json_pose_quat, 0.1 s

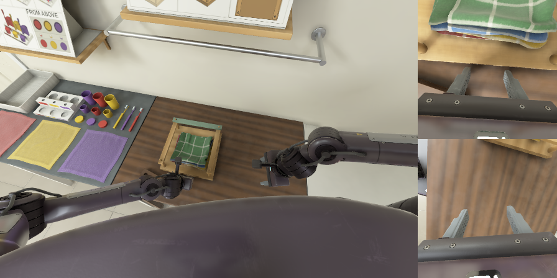R 298 -238 968, 22 12 -97, 97 -9 21, 69. L 369 71 800, 40 -14 -91, -34 -94 0, 60. Base. Head -8 60. Camera 120 -10 1581, 49 -7 -87, -14 -99 0
{"right": {"position": [0.298, -0.238, 0.968], "rotation": [0.031, 0.727, 0.675, 0.122], "gripper": 0.069}, "left": {"position": [0.369, 0.071, 0.800], "rotation": [0.036, 0.962, -0.171, 0.212], "gripper": 0.060}, "base": [0.000, 0.000, 0.000], "head": [-0.138, 1.049]}

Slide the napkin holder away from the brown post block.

{"left": {"position": [0.375, 0.069, 0.800], "rotation": [0.036, 0.962, -0.170, 0.212]}, "base": [0.000, 0.000, 0.001]}
